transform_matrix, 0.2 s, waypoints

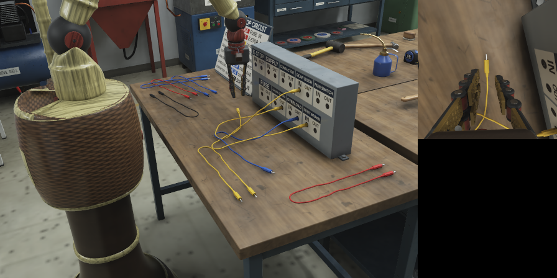R 628 66 96, 0 1 -100, 95 -30 0, 26. Base. Camera -33 -1325 716, 31 82 -47, 92 -38 -7
matrix: 0.303 0.953 0.001 0.628 0.953 -0.303 0.005 0.066 0.005 0.000 -1.000 0.096; gripper: 0.026
base: 0.000 0.000 0.000

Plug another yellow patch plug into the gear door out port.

matrix: 0.306 0.952 0.003 0.628 0.952 -0.306 0.006 0.065 0.007 0.000 -1.000 0.092
